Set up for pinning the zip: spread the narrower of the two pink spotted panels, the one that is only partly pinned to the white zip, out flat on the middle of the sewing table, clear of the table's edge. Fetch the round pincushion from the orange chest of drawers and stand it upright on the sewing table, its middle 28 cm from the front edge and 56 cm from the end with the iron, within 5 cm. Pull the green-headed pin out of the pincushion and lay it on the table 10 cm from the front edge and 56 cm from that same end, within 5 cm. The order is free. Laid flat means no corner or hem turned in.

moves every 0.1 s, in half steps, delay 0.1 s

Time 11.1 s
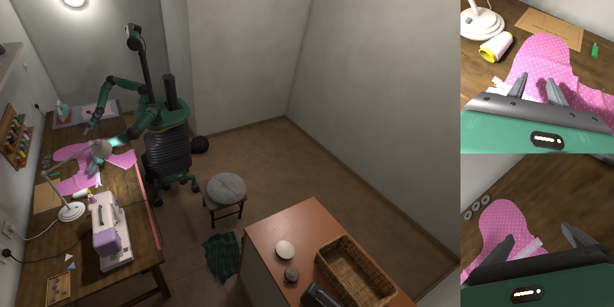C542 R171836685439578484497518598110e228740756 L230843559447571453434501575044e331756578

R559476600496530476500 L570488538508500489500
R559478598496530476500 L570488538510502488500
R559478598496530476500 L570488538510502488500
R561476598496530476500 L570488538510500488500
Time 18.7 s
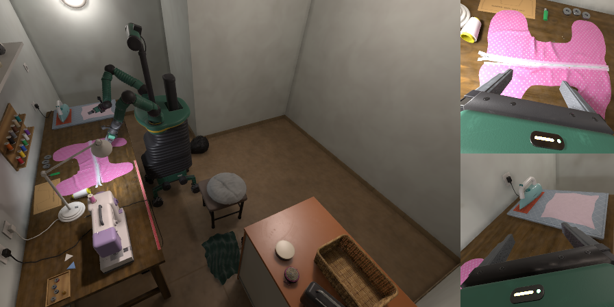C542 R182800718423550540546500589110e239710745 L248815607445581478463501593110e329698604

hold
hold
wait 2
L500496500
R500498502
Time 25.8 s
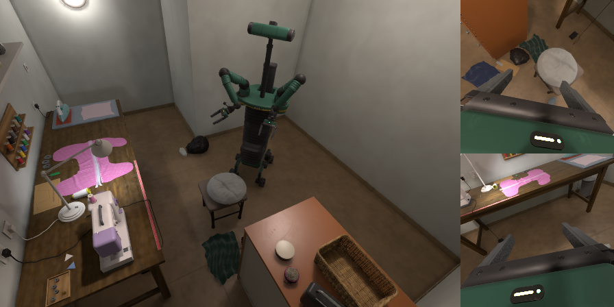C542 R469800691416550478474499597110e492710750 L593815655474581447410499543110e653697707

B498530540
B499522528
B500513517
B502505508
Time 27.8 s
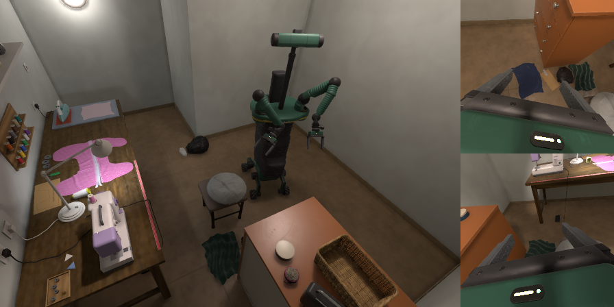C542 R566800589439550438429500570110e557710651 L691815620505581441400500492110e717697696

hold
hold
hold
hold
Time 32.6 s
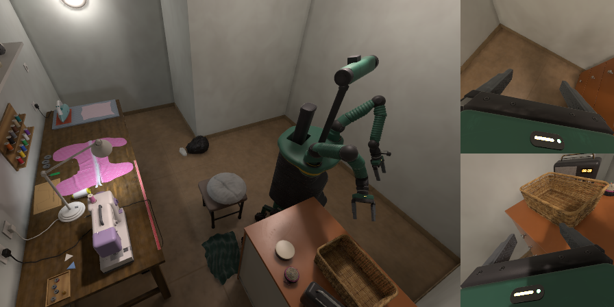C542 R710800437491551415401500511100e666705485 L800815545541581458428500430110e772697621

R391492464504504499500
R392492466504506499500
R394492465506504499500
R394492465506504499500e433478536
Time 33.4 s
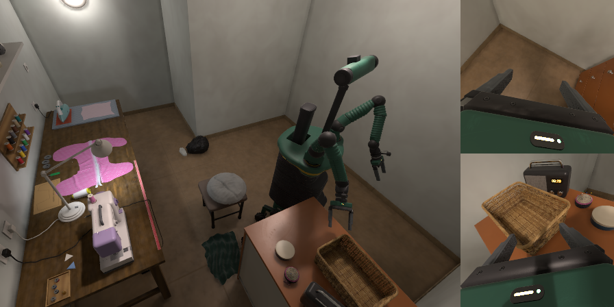C542 R665798421487558419401500516100e637693499 L800815545541581458428500430110e772697621

R394490465
R394492465504504499500
R394492465504504499500
R396490465504504499500
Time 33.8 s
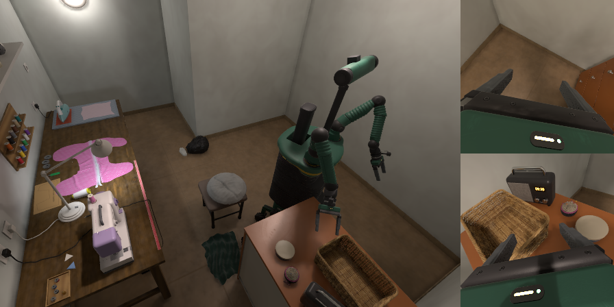C542 R643797412485561422402501520100e629692505 L800815545541581458428500430110e772697621

R396490467504504499500
R398492465504504499500
R399504460504504499500
R407522457504504499500
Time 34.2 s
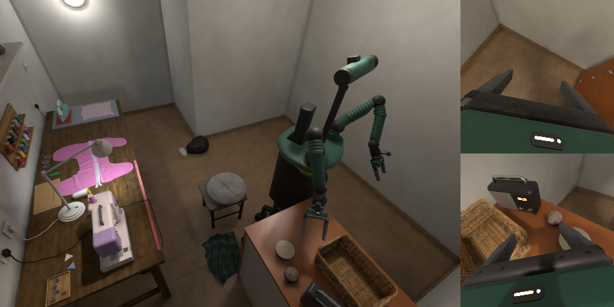C542 R620796404483564425403500522100e622694507 L800815545541581458428500430110e772697621

R424546453504504499500
R444568450504504499500
R463580453502504500500
R475578457
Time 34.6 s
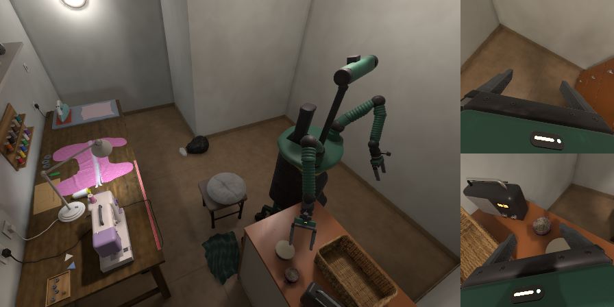C542 R603805394482567428403500525100e616705498 L800815545541581458428500430110e772697621

R485560470500502500500
R491540481
R499518492
hold
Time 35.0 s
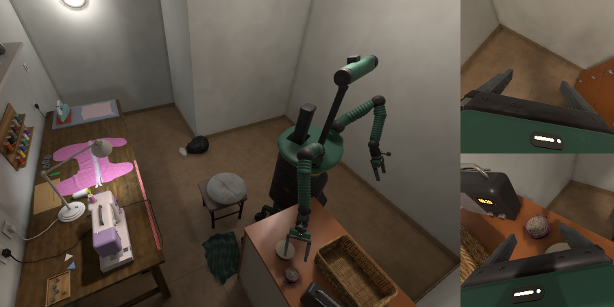C542 R599819386481567429403500526100e612718490 L800815545541581458428500430110e772697621

hold
hold
hold
hold
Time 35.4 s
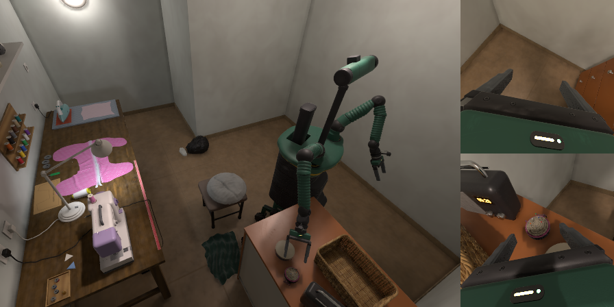C542 R599820386481567428403500526100e612719490 L800815545541581458428500430110e772697621

R503496504
R503494504
hold
hold
hold
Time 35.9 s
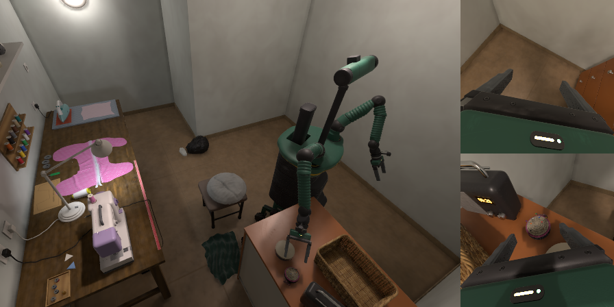C542 R600820386481567428403500526100e612718490 L800815545541581458428500430110e772697621

R497508494500500500497
R496522484500500500496
R493534477500500500497
R492540471
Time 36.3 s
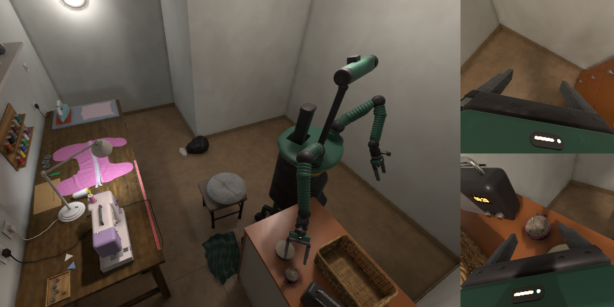C542 R599824383481567429403500526094e612721488 L800815545541581458428500430110e772697621

R489542469498500500497
R490538471
R493530477
R493524481
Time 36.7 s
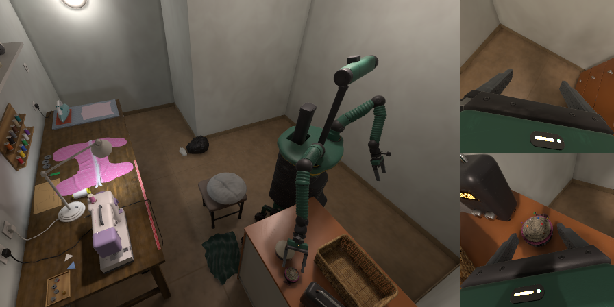C542 R597832377481567428403500526091e613732483 L800815545541581458428500430110e772697621

R493522481
R493518483
R496516484
R496514486
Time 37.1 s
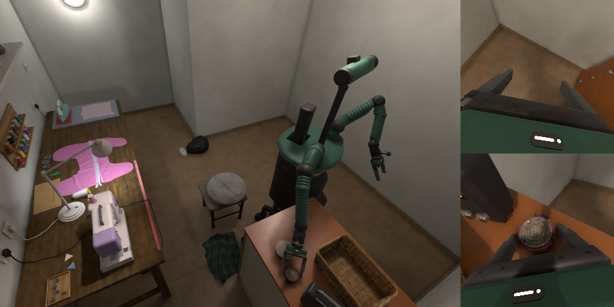C542 R596838372481567428403500526091e615740479 L800815545541581458428500430110e772697621

R497506492
hold
hold
R499494504500500500497
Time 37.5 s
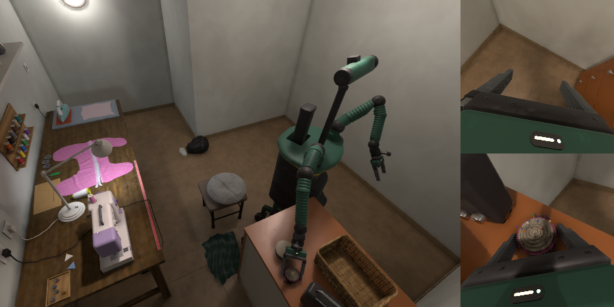C542 R595840370481567428403500526091e616743478 L800815545541581458428500430110e772697621

R501496504500500500496
R500496502
R500496502500500500497
hold
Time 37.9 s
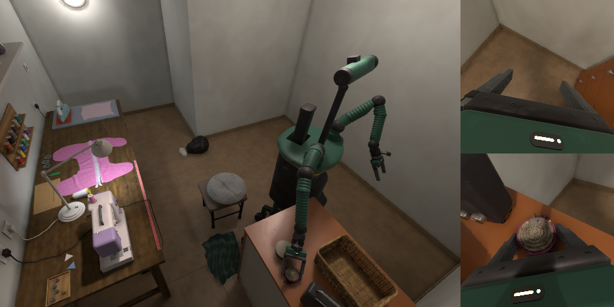C542 R595840370481567428403500526084e617743478 L800815545541581458428500430110e772697621

R501496504500500500497
hold
R499496504500500500497
hold
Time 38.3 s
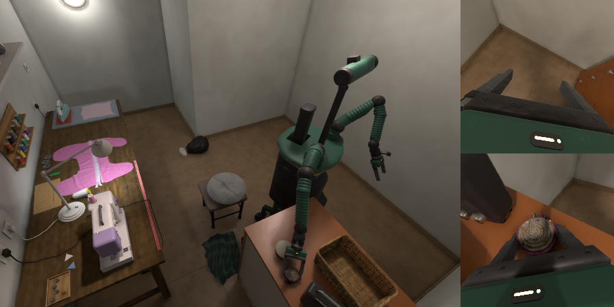C542 R595840370481567428403500526078e617743478 L800815545541581458428500430110e772697621

R498496502500500500497
hold
hold
R500496502498500500497
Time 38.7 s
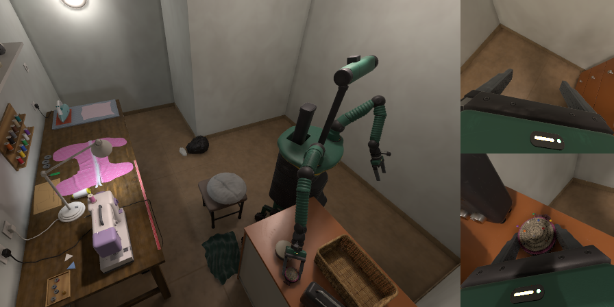C542 R595840370481567429403500526076e617743478 L800815545541581458428500430110e772697621

hold
R501496504
R501496504500500500497
hold
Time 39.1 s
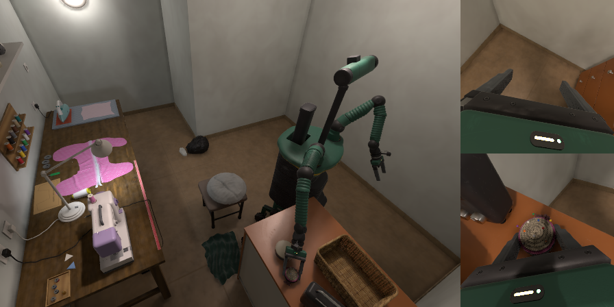C542 R595840370481567428403500526074e616743478 L800815545541581458428500430110e772697621

hold
R500478502
R501458504500500500497
R499438506500500500496
R502426514500500500508
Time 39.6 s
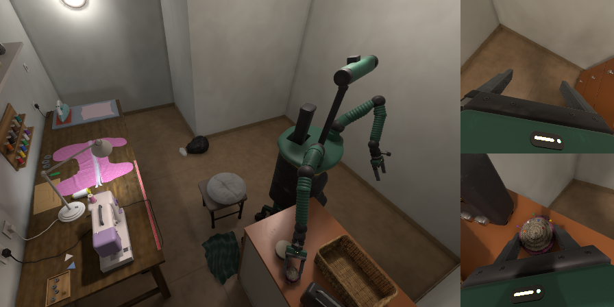C542 R595837370481567428403500526071e617740478 L800815545541581458428500430110e772697621

R506412529500500500508
R511404545
R518402554
R527404557500498500500
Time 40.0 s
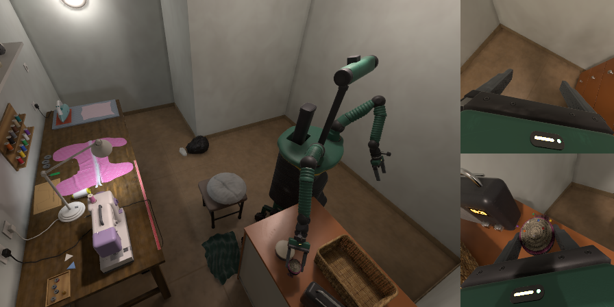C542 R597820375481567428403500526070e617723484 L800815545541581458428500430110e772697621

R543410556502492500500
R557420556502488500500
R573432554502484498500
R585442552500480498500
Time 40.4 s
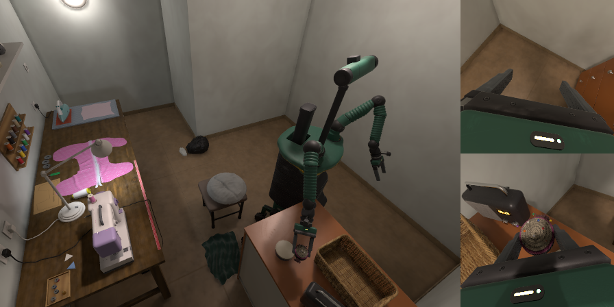C542 R605802386484567427402500522069e620704495 L800815545541581458428500430110e772697621

R592448549500478500508
R596450548500476500500
R598450548500476500500
R596450548500476500500
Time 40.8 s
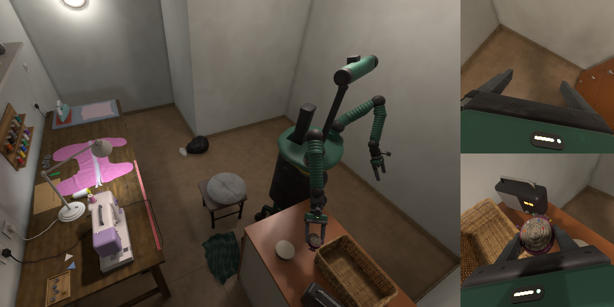C542 R624791397495567426400500507069e623693507 L800815545541581458428500430110e772697621

R596452548500476500500
R598456550502476498500
R599460552502476498500
R601462552500474500500
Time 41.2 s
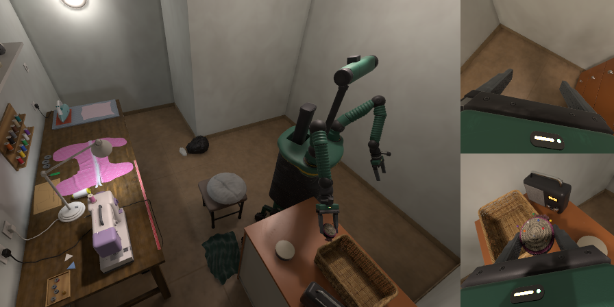C542 R644781407507567426400500490068e629685517 L800815545541581458428500430110e772697621

R603468553500474500500
R603476553500474498500
R605484555500474498500
R605490555500474498500
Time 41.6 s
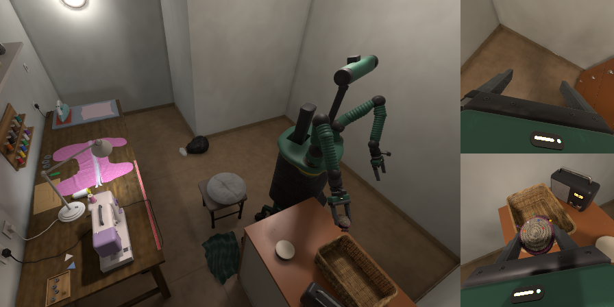C542 R665776418520567429404500473068e634681526 L800815545541581458428500430110e772697620

R605498555500474500500
R603504555500474500500
R603510555500474498500e504502487
R601518554500474498500e504506475
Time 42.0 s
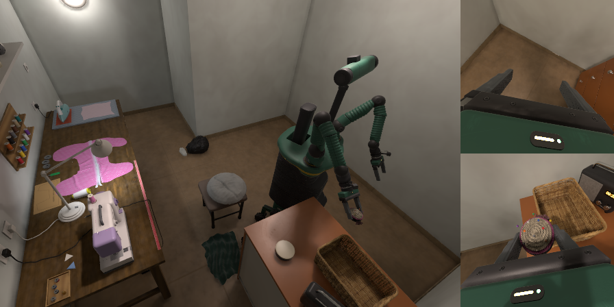C542 R687776429532567433410499456068e636680528 L800815545541581458428500430110e772697620

R601524554500474498500
R599530554500476498500
R595536553500476500500
R593538551500476500500
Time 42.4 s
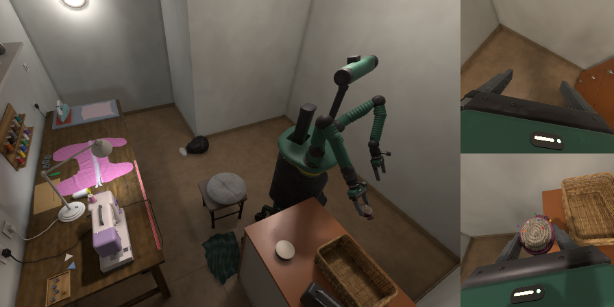C542 R709781441544567440420500441068e638681521 L800815545541581458428500430110e772697620

R593540553500476500500
R591542553500478500500
R591542553500478500500
R591540553502478500500
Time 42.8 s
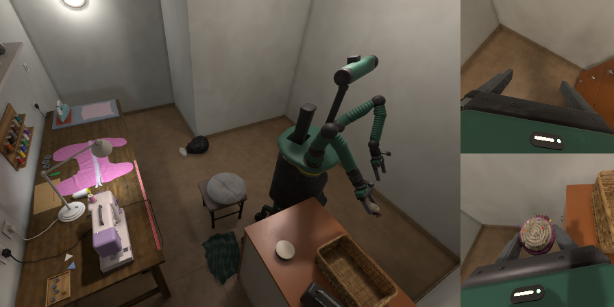C542 R729791451553567448431499428068e643687506 L800815545541581458428500430110e772697620

R586538550500478500500
R580536547500480498500e551542446
R562526535500484498500e543534461
R540514524500490500500
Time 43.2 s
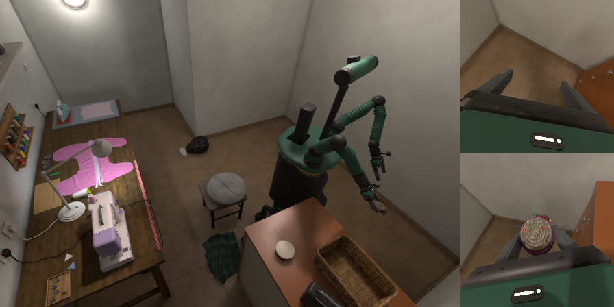C542 R745799460560567456442499419068e653696492 L800815545541581458428500430110e772697621

R518504513500494500500
hold
hold
hold
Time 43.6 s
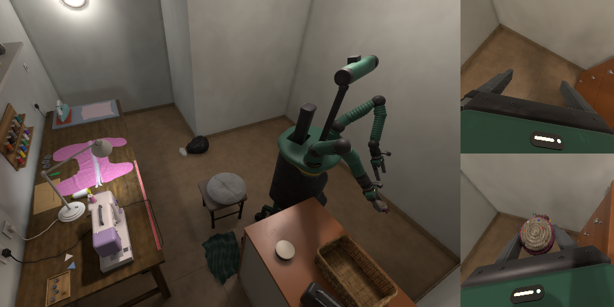C542 R753803465563567461447500415068e657699489 L800815545541581458428500430110e772697621

hold
hold
hold
R498496500
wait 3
B499500499
B495502497
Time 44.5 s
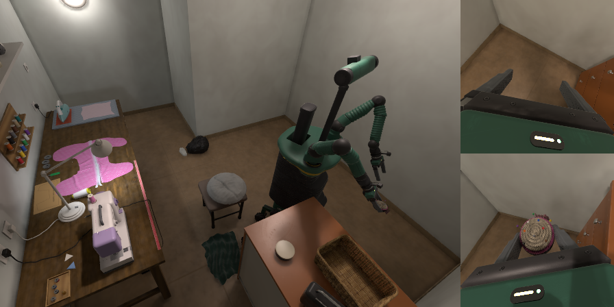C542 R753803465563567461447500415068e657699489 L800815545541581458428500430110e772697621

B489504493
B483505488
B477507485
B471509481
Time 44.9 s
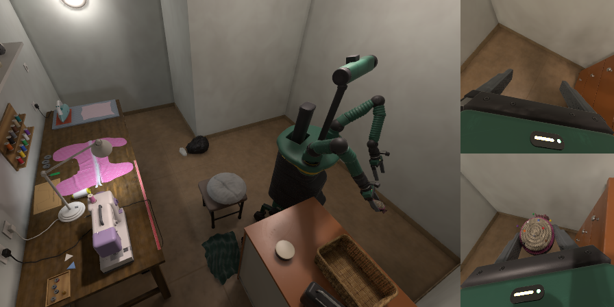C542 R748803466562567460446500416068e652699494 L797815546540581457427500432110e770697622

B466510477
B461512474
B456514471
B451515468
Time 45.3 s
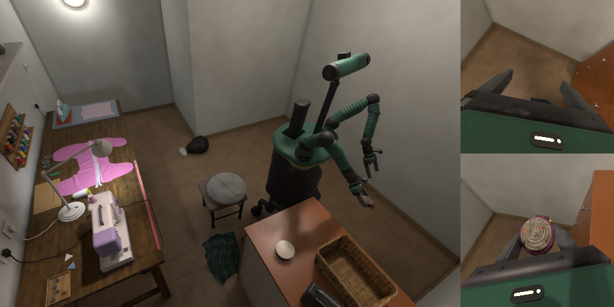C542 R733803473560567456441500419068e638699508 L787815550537581455423500436110e764697629

B447516465
B444518462
B441520460
B438520458
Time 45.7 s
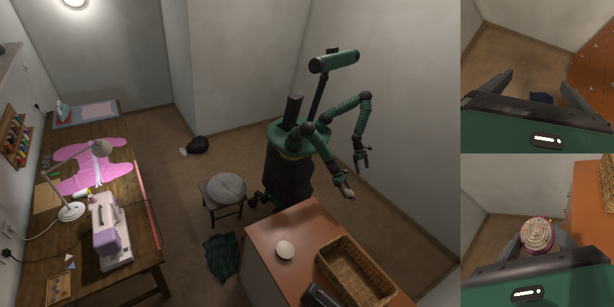C542 R706803490554567450432500427068e617699533 L767815560532581451416500446110e755697640

B436520457
B434522456
B433523455
B432523454
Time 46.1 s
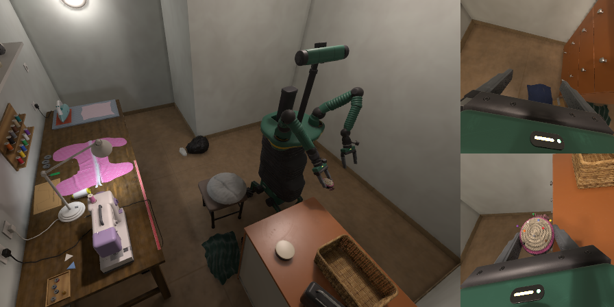C542 R677803512547567443423500436068e594699567 L747815574525581447410500457110e745697654

B431523454
B431524454
B432523454
B433522455
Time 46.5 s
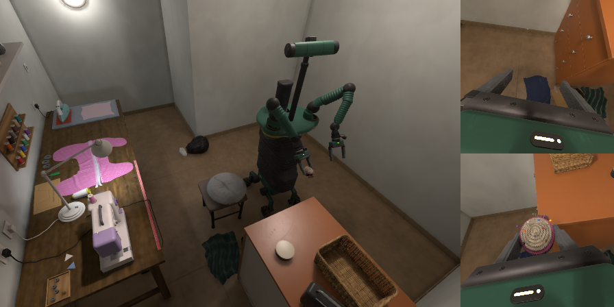C542 R650803541539567437415500448068e576699606 L728815592518581444405500470110e738697672

B435521456
B437521457
B440520459
B443519462
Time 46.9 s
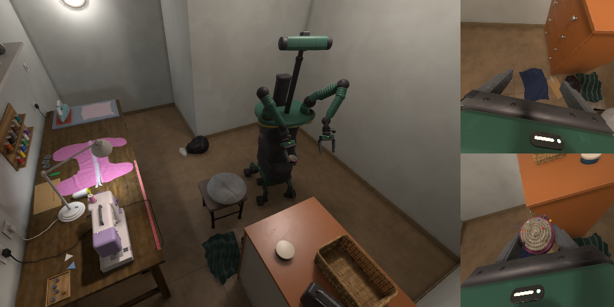C542 R627803571530567432408500460068e563699646 L712815611510581442401500484110e732697688

B446517464
B449516466
B454515469
B459513473
